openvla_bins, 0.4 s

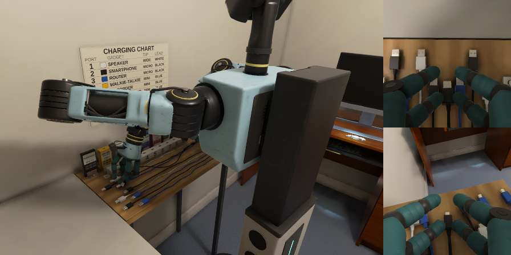R 56 42 1159, 60 27 75, 60 47 -65, 13, tips 19 -15 131, 19 15 131, -19 14 130, -19 -10 130. L -248 179 839, -32 94 8, -75 -31 59, 17, tips 19 17 131, 19 -16 131, -19 -12 130, -19 15 131. Base. Camera 579, 5 -91 -42

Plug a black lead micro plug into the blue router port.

128 125 126 128 129 136 31 128 128 128 128 128 128 128 128 128 129 128 128 128 128 128 128 128 128 38 128 128 128 128 128 128 128 128 128 128 128 128 128 128 128
